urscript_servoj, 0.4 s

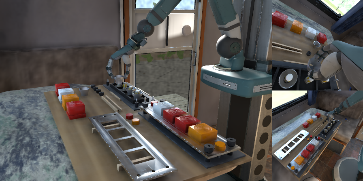R joints 18 15 123 5 10, 549 -140 414, 6 10 -99, 89 -45 1, 40, tips 15 19 124, 24 74 125, 6 74 125. Torso joints 488. Base. Camera 941 862 681, -41 -86 -30, -90 43 0
servoj([0.3196, 0.2565, 2.1450, 0.0786, 0.1816])
rq_move(150)
set_thumb([0.015, 0.019, 0.124])
set_index([0.024, 0.074, 0.125])
set_middle([0.006, 0.074, 0.125])
set_torso([0.488])
set_base([0.000, 0.000, 0.0000])

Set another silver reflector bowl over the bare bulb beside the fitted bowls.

servoj([0.3516, 0.1937, 2.2296, 0.0664, 0.1730])
rq_move(190)
set_thumb([0.015, 0.024, 0.124])
set_index([0.024, 0.071, 0.125])
set_middle([0.006, 0.071, 0.125])
set_base([0.000, 0.000, -0.0001])
